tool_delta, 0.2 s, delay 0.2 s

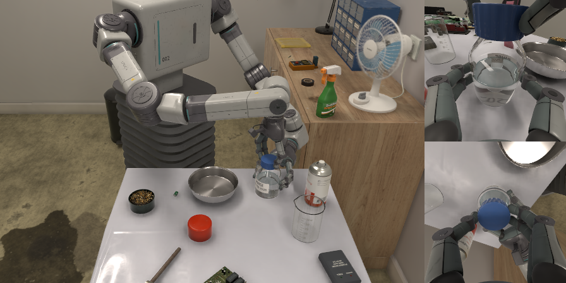R 182 684 1001, 0 100 0, -49 -1 87, 46, tips 0 -35 145, 12 28 147, -12 29 147. L 189 770 1005, -51 25 -82, -85 0 53, 74, tips 0 47 145, 12 -44 147, -12 -44 147. Camera 817, 0 53 85, 100 0 0

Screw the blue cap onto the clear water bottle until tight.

R500500499500500502506t500497500i500504500m500503500 L499499499502500499506t500503500i500497499m500497499
